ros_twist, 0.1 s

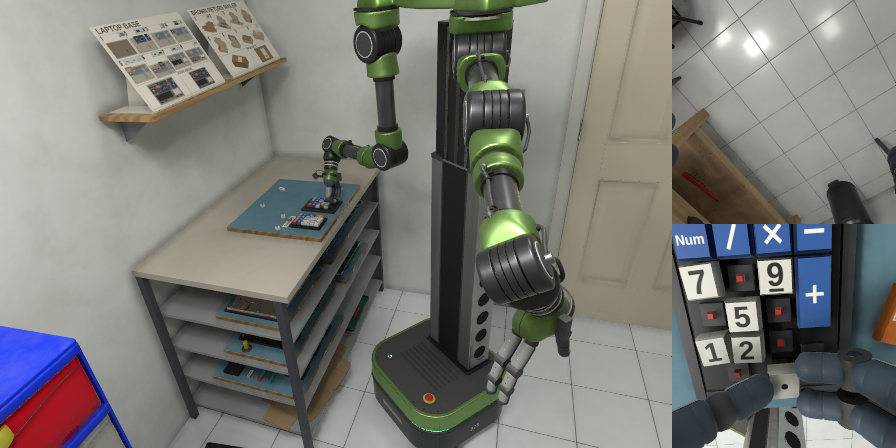R 178 -474 45, 0 0 -100, -74 -67 0, 11, tips 0 -14 129, 12 14 131, -12 14 131. L 468 760 334, 0 -1 -100, -100 0 0, 126, tips 0 75 145, 12 -74 147, -12 -74 147. Base. Camera 931 1069 906, -38 -78 -49, -87 48 -10

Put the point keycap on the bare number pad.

right_twist: {linear: {x: -0.002, y: -0.002, z: -0.007}, angular: {x: 0.00, y: 0.00, z: 0.00}}
right_gripper: {position: 0.008}
right_thumb: {thumb_x: 0.000, thumb_y: 0.000, thumb_z: 0.000}
right_index: {index_x: 0.000, index_y: 0.010, index_z: 0.009}
right_middle: {middle_x: 0.000, middle_y: 0.010, middle_z: 0.009}
left_twist: {linear: {x: 0.000, y: 0.000, z: 0.000}, angular: {x: 0.00, y: 0.00, z: 0.00}}
left_gripper: {position: 0.126}
left_thumb: {thumb_x: 0.000, thumb_y: 0.000, thumb_z: 0.000}
left_index: {index_x: 0.000, index_y: 0.000, index_z: 0.000}
left_middle: {middle_x: 0.000, middle_y: 0.000, middle_z: 0.000}
cmd_vel: {linear: {x: 0.000, y: 0.000}, angular: {z: 0.00}}
